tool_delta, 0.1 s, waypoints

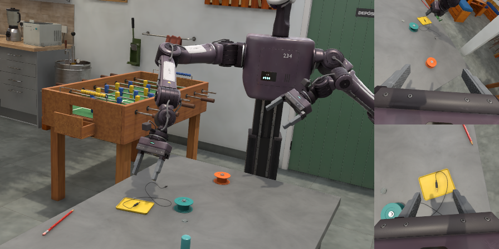R -101 585 1411, -26 84 -48, -88 0 47, 68. L 379 409 1654, -80 57 -18, -43 -35 83, 110. Base. Camera 688, 2 27 96, 100 -7 0

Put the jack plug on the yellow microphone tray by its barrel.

R486501461500499500510 L500499500500500500500 B500500500
